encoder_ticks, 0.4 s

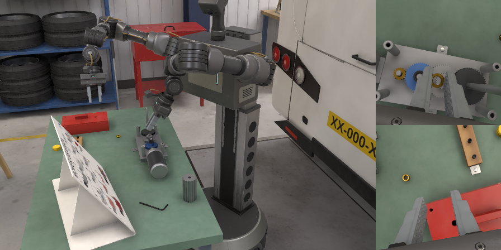R joints 119 61 -113 114 -62 15 -90, 520 -331 1006, 23 35 -91, 84 -54 0, 33. L joints 110 -1 -105 127 -69 -25 6, 446 -28 952, 45 -27 -85, -51 -86 0, 17. Torso joints 689. Base. Camera 1262 1070 1633, -62 -65 -45, -72 69 -1
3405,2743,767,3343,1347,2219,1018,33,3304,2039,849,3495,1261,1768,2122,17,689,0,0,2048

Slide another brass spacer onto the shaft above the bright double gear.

3406,2745,768,3345,1347,2220,1018,33,3286,1996,836,3474,1254,1748,2151,0,689,0,0,2048
